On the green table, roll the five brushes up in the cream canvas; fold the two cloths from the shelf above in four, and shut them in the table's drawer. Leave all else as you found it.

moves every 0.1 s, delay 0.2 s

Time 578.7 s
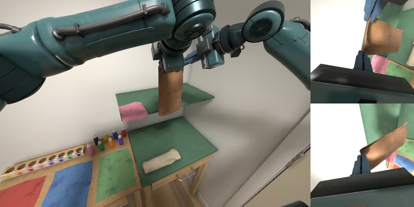C531 R526518357444548568518587454003e613534292 L505518348487549586519587454003e440509289 E488530

R495512511 L495511512499500500500
R493508517 L493507517498500500500
R492505520499500500500 L492505520498500499500
R492503521498500499500 L491504521
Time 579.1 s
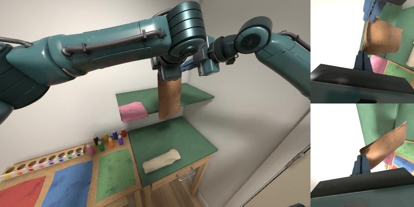C531 R525524359445549568519586453003e613536292 L504524350487549586519586453003e439512290 E488530

R491503521498500499500 L491503521499500499500
R491504521 L491503521
R492506521499500500500 L492505520499500499500
R493506520499500500500 L493507519499500499500e498503501
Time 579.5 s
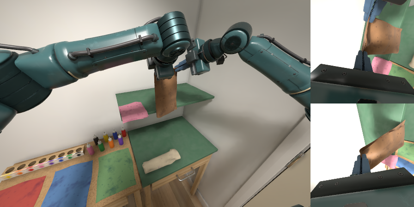C531 R521526369445551566520585451003e607536299 L500526360487552585520585451003e437516291 E488530

R493507518499500500500 L493507519
R492507518499500499500 L493507518499500500500
R492508518 L493508518498500499500
R493508518499501500500 L493509518
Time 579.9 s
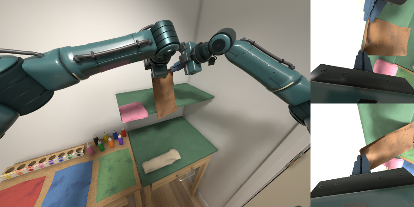C531 R518529377445552565520584450003e601537304 L496529369488553584520584450003e437518292 E488530

R493508518499501500500e488498508 L493508518
R493508518499500499500e489498507 L493508517499501500500
R494508517499500499500 L493509517
R494510516 L493509516499500499500
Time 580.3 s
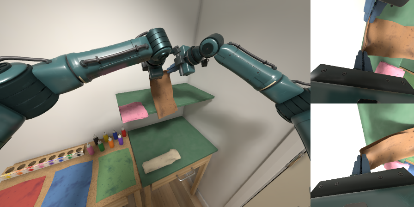C531 R515532384446553565520583449003e598536306 L494532375488554583521583449003e437520293 E488530

R494511515499500500500 L494510515
R494510514499500500500 L495510514499500499500
R494510514 L494511514
R494511515499500500500 L494511514499500500500
